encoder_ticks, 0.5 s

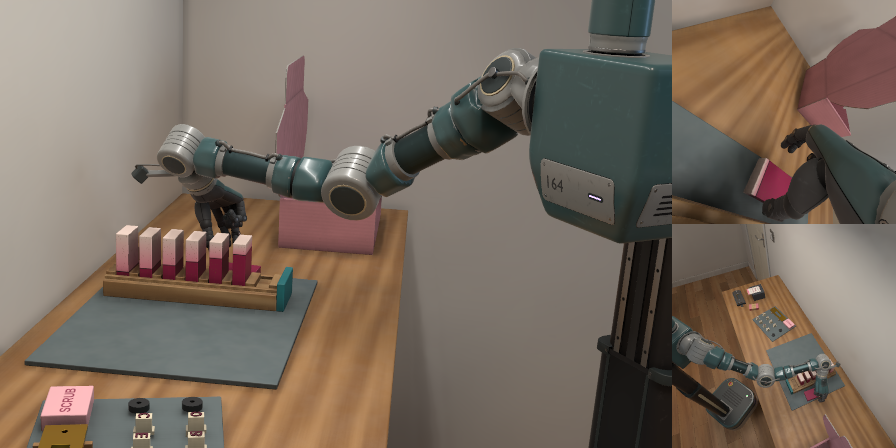R joints 28 49 21 49 -9 -108 75, 317 -695 71, -18 23 -96, -66 -75 -5, 76, tips 15 1 124, 23 92 126, 7 93 126, -10 40 66, -21 39 59. Torso joints 775. Base. Camera 877 854 592, -44 -85 -28, -89 45 5
2363,2601,2282,2605,1945,817,2901,76,15,1,124,23,92,126,7,93,126,-10,40,66,-21,39,59,775,0,0,2048

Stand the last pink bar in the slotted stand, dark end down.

2337,2580,2294,2598,1946,846,2921,77,15,1,124,23,92,126,7,93,126,-10,40,66,-21,39,59,775,0,0,2048
